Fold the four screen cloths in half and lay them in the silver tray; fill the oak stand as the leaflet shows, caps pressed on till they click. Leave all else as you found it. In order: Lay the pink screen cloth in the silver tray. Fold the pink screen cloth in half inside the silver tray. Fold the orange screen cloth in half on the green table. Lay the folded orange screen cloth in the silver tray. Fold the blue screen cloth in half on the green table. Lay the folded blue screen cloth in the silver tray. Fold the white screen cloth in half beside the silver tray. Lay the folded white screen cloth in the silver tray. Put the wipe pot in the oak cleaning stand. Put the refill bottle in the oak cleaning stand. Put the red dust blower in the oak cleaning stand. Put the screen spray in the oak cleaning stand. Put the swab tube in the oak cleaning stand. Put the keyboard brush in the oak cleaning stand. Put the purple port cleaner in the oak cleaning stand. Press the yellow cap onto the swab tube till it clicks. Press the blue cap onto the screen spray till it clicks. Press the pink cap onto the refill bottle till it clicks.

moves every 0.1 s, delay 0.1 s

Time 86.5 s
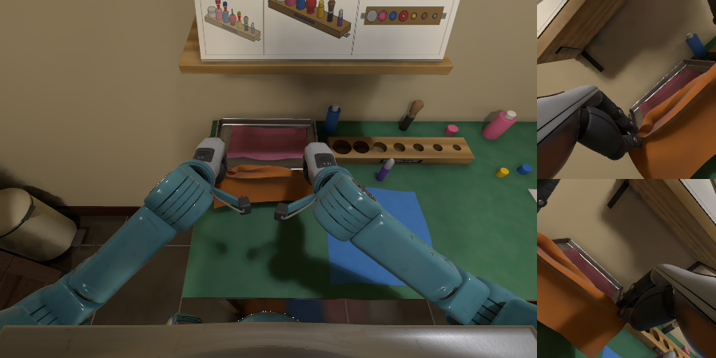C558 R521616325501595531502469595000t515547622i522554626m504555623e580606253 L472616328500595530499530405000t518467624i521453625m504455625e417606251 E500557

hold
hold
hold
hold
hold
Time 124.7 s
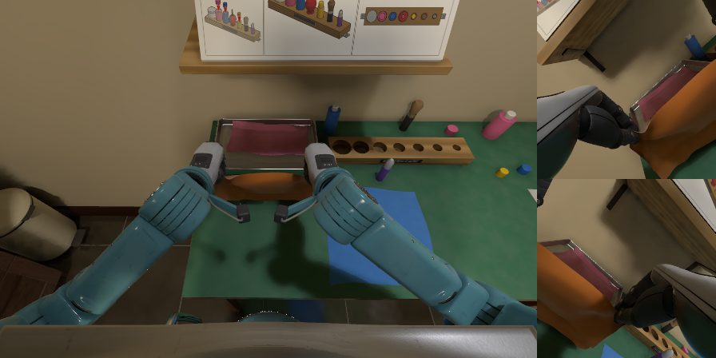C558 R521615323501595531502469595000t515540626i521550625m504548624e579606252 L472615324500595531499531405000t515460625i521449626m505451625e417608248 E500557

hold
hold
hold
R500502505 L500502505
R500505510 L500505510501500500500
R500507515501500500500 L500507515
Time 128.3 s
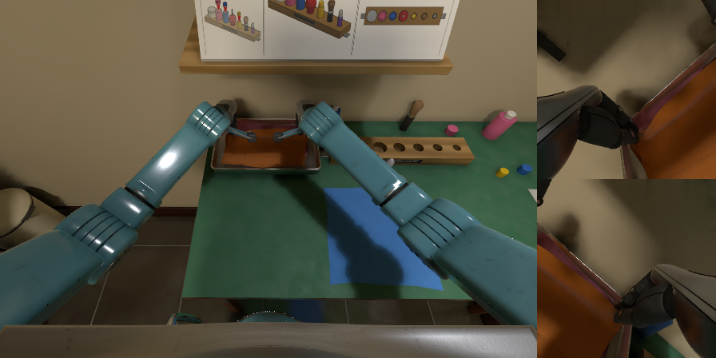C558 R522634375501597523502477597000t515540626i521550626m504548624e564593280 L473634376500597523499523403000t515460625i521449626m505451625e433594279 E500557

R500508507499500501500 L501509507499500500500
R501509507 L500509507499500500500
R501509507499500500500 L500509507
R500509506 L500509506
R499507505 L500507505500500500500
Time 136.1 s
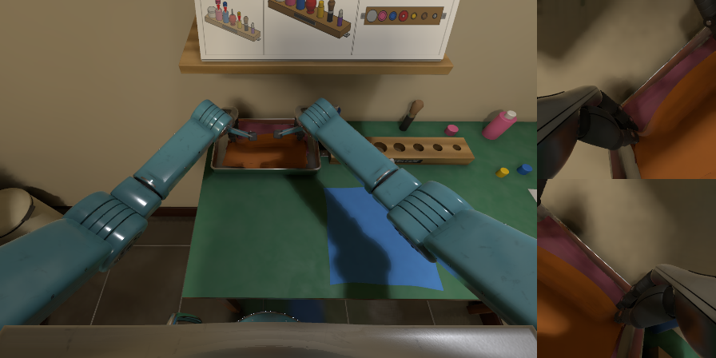C558 R522642377500599511502489599000t515540625i521553626m504551624e559589285 L473642376500599511499511401000t515460625i521447625m505449625e437591282 E500557

Rt501494499i500506499m500507501 Lt500506500i500494500m499493501
Rt500496500i500504500m500503501 Lt500504500i500497500m500497500
Rt500499500i500501500 Lt500501500i500499500
Rt500497501i500503501m500503500 Lt500503500i500498500m500498500
Li500497500m500497500
Ri500502500
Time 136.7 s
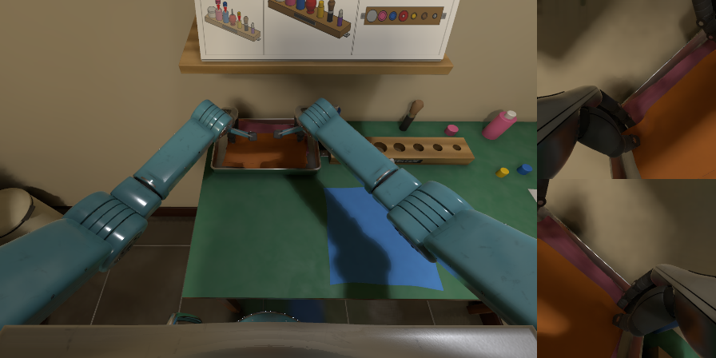C558 R522642377500599511502489599010t515535624i521560625m504560626e559589285 L473642376500599511499511401009t515465624i521441625m504441625e437591282 E500557

L500500501
R500500501t500498500i500501500m500501500 Lt500503500i500497500m500497500
Rt500496500i500504500m500503500 Lt500504500i500496500m500496500
Rm500503500 Lm500497500
hold
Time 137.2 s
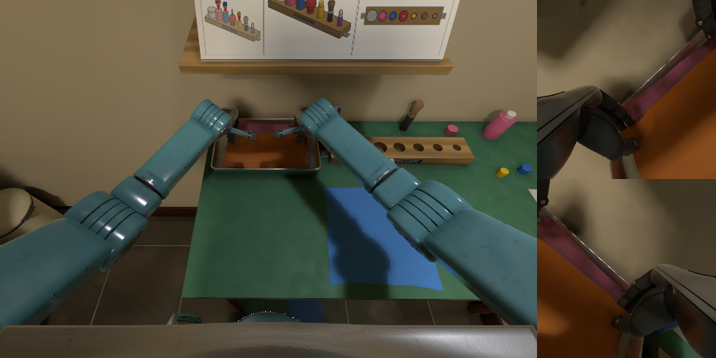C558 R522642377500599511502489599017t515531625i521563625m504563625e559588285 L473642376500599511499511401019t515470624i521436625m504436625e437591283 E500557

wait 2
Rt500499500i500501500m500501500 Lt501501500m500499500
R500500503 L500500503
R500499506501500500500t500498500i500501500m500501500 L500499506501500500500t500502500i500499500m500499500
R500497508502500500500m500501500 L500497509502500500500
R500496509502500500500i500501500m500501500 L500496509502500500500i500498500m500499500
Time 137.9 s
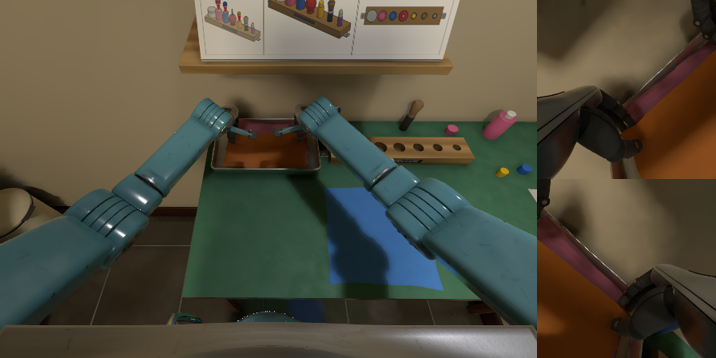C558 R522641378500599512502488599023t515528625i521566625m504566625e558588286 L473642377500599511499511401023t515472624i521434625m504434625e437590283 E500557

R500495509503500500500m500501500 L501495508503500500500i500499500
R500494507503500500500t500498500i500502500m500502500 L501494506503500500500t500503500i500497500m500497500
R501493502503500500500t500497500i500503500m500503500 L500492502503500500500
R500490498504500500500t500498500i500502500m500502500 L499489498504500500500t500503500i500497500m500497500
R500488494504500500500t500496500i500504500m500504500 L499488494504500500500t500503500i500497500m500497500
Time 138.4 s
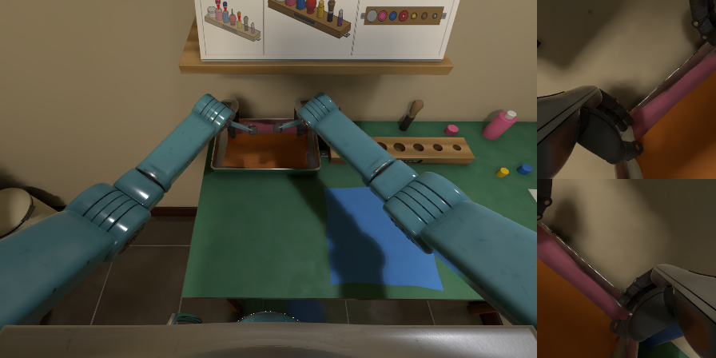C558 R522638382500599516502484599028t515526625i521568625m504568625e558586287 L473638381500599516499516401029t515475624i521431625m504431625e438589285 E500557

R500486493504500500500t500498500i500501500m500502500 L500487493504500500500e489506494
R501489494503500500500t500495500i500504500m500504500 L500489494503500500500t500504500i500496500m500496500
R500492496m500503500 L500492496
R500496497501500500500 L500496498501500500500
R500499499
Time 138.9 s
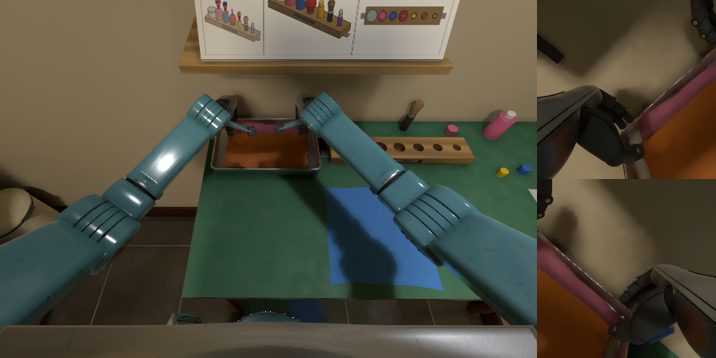C558 R522632380500597522501478597038t515520625i521573625m504573625e562590284 L473632378500598522499522402038t515480624i521426625m504426625e433592282 E500557

hold
hold
R501499494t500498500i500502500m500502500 L501499495t501502500i500499500m500498500
R501498488 L502498488t501503500i500498500
R502498482499500500500t501497500i500503500m500503500 L502498483499500500500t500503500i500497500m500497500
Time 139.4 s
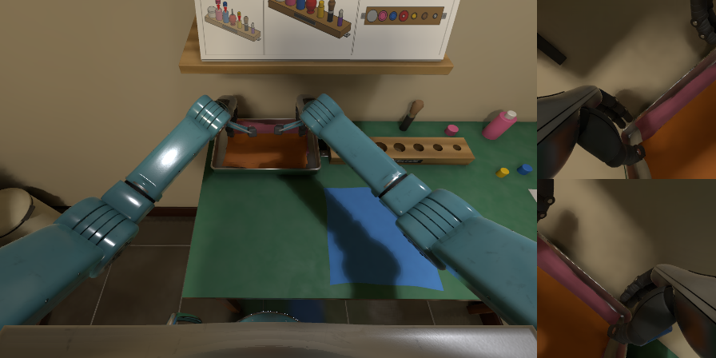C558 R522632378500597523502477597042t515519625i521575625m504575626e563591282 L473632376500597523499523403041t515481624i521425625m504424625e433593281 E500557

R502498479t501498500m500501500e513508489 L502498481
R503498476t500497500i500503500m500503500e515509487 L502498478t500503500i500497500m500497500
R503498473499500500500i500502500m500502500e515510485 L503498475499500500500
R503498471t500496500i500503500m500504500 L503498473t500504500i500497500m500497500e490508487
R503498470t500498500i500502500m500502500 L503498472499500500500e488507488
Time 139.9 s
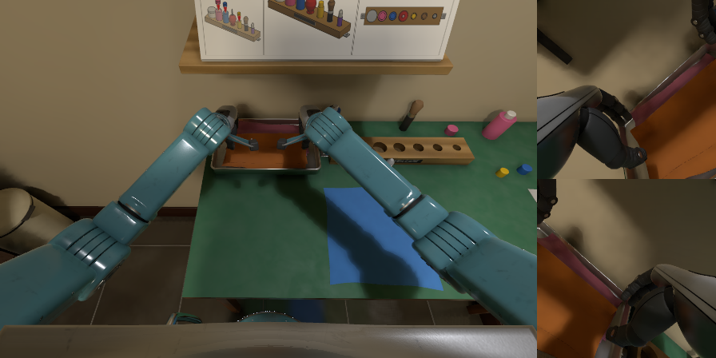C558 R524631365500598522502478598049t515515625i521579625m504579626e570596276 L474631365500598522499522402049t515485624i521421625m504421625e429598274 E500557

R502498470499500500500t500497500i500504500m500503500 L503498471t500503500i500497500m500497500e490507486
R502498469498500500500i500502500 L503498471498500500500e492508485
R502498470t500496500i500503500m500503500 L502498471t500503500i500497500m500497500e493507485
R501500471498500500500t500498500 L501500472498500500500
R500501471498500500500t500496500i500503500m500503500 L500500472498500500500t500504500i500497500m500497500
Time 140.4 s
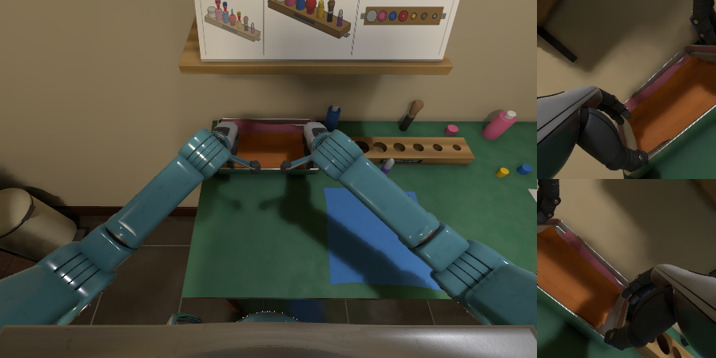C558 R525629349500598520502480598058t515511625i521583625m504583626e577601266 L476630349500598520499520402058t515489624i521417625m504417625e424602266 E500557

R499501471497500500500 L500501472498500500500t500502500m500498500
R499502470497500499500t500497500i500503500m500503500 L500503470497500500500t500503500i500497500m500497500
R500504469497500499500t500497500i500503500m500503500 L500504469496500500500
R500505469496500500500t500497500i500503500m500503500 L499504469496500501500t500503500i500497500m500497500
R500505470496500500500t500497500i500503500m500503500e506504486 L499505470496500501500
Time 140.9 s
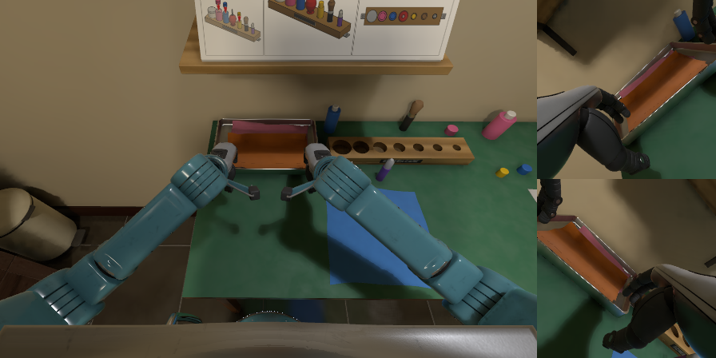C558 R525631332500599516501484599066t515506625i521587625m504587626e580604257 L475631333500599515499515401065t515493624i521413625m504413625e421606257 E500557

R500506471496500500500t500497500i500503500m500503500e506503487 L500506471496500500500t500503500i500497500m500497500
R499506472496500500500t500497500i500503500m500503500e505503486 L500507472496500500500
R499507473496500500500e503503486 L500506473496500500500t500503500i500497500m500497500
R500507476496500500500e503503487 L500507476496500500500
R500508478496501500500e502502488 L500508478496500500500
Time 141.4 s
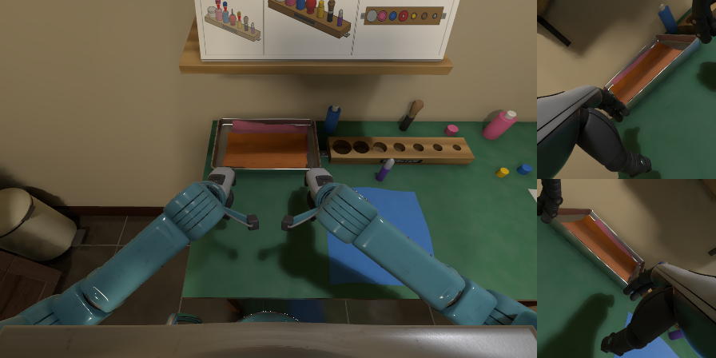C558 R524634317500600509501491600074t515503625i521591626m504591626e583606249 L475634318500600508499508400073t515497624i521409625m504409625e418608248 E500557

R500510480496500500500 L500510479496500501500
R500512481496500500500 L500511480496500500500
R500512482496500500500 L500512483496500500500e495500491
R499509486497500500500 L499510487
R499507491498500500500 L499507491498500500500
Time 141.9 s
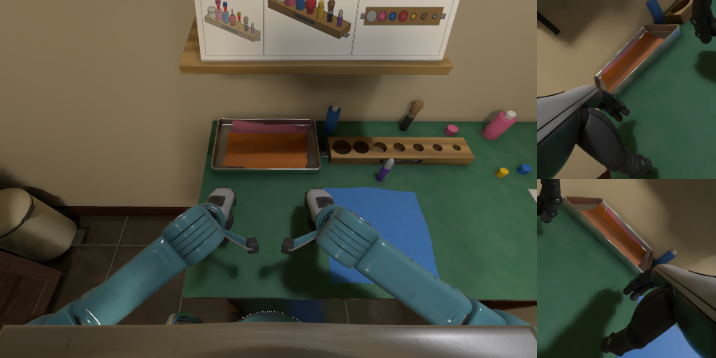C558 R524640306500600502502498600074t515502625i521591625m504591626e584607242 L475640307500600502499502400074t515498624i521408625m504408625e416609241 E500557

R500504495 L500504495
hold
hold
hold
B500497500
B500489500
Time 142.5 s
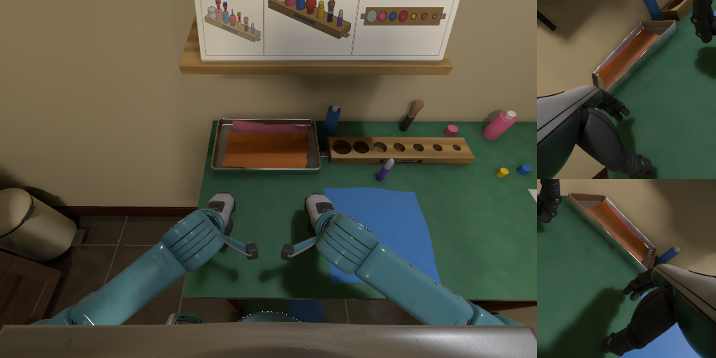C558 R524641304500600501502499600074t515502625i521591625m504591626e585607240 L475641305500600500499500400074t515498624i521408625m504408625e415609240 E500557

B500477500
B499464500
B499454500
B499447500
B499442500
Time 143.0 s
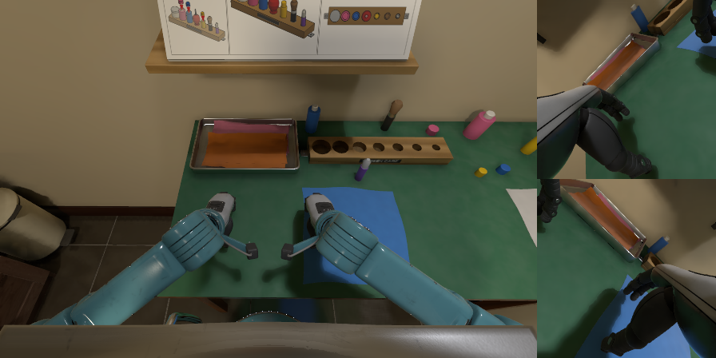C558 R524641305500600501502499600074t515502625i521591625m504591626e582607241 L475641305500600500499500400074t515498624i521408625m504408625e412609240 E500557

B499439500
B499438500
B499440500
L500500500 B499445501
B499453501
